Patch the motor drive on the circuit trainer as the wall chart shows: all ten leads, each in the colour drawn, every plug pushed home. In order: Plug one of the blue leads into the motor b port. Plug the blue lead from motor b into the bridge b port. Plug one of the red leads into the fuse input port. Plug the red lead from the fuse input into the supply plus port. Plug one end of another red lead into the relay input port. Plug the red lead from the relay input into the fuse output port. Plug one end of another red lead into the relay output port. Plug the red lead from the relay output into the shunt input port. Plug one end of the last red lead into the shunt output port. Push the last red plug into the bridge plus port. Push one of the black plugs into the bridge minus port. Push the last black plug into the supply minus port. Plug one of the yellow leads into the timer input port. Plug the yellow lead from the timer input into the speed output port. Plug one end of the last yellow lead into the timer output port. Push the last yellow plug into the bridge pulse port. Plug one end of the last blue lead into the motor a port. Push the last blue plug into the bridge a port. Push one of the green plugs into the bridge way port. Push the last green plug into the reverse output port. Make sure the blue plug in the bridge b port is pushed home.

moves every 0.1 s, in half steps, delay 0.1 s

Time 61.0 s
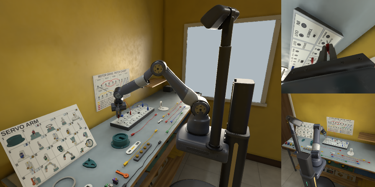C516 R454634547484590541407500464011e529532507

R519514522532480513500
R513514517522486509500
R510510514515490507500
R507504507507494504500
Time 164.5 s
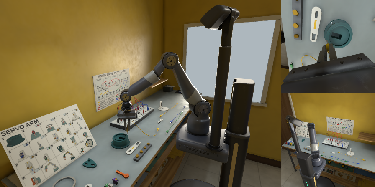C516 R474631489499600503400499494011e541521490

R495504624553470510500
R496508618551470513500
R495516606545472512500
R495522587537476512500
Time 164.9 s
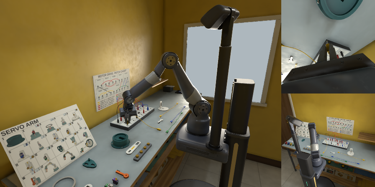C516 R472632519485589543405499469011e541521494

R495526561525484509500
R496526540516488505500
R500518519508494503500
R503506507
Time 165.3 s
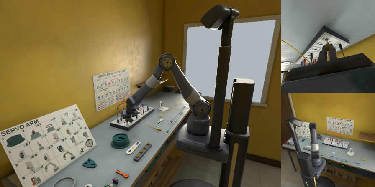C516 R471637531475580554409500458011e537524496

hold
hold
hold
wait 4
R502502501
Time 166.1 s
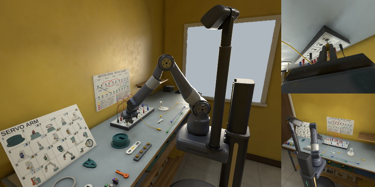C516 R471637531475580555409500458011e537524496

R502504504
R501506506
R500506507
R498504506
